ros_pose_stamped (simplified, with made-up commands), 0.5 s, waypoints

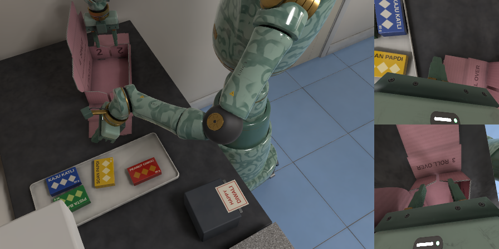R 524 -122 77, 0 1 -100, -100 -5 0, 55. L 546 274 33, 58 0 -81, 3 -100 2, 0. Base. Camera 319 861 880, -6 -59 -81, -100 9 0
right_pose: {position: {x: 0.5239, y: -0.1222, z: 0.0767}, orientation: {x: -0.725, y: 0.689, z: 0.003, w: 0.006}}
right_gripper: {position: 0.0546}
left_pose: {position: {x: 0.5458, y: 0.2739, z: 0.0326}, orientation: {x: 0.952, y: 0.016, z: 0.305, w: 0.004}}
left_gripper: {position: 0.0000}
base: {forward: 0.0000, left: 0.0000, turn_left: 0.000}

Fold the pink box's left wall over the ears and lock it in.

right_pose: {position: {x: 0.5241, y: -0.1241, z: 0.0673}, orientation: {x: -0.724, y: 0.689, z: 0.008, w: -0.001}}
right_gripper: {position: 0.0556}
left_pose: {position: {x: 0.5471, y: 0.2733, z: 0.0103}, orientation: {x: 0.952, y: 0.016, z: 0.305, w: 0.002}}
left_gripper: {position: 0.0003}
base: {forward: -0.0001, left: 0.0000, turn_left: 0.000}
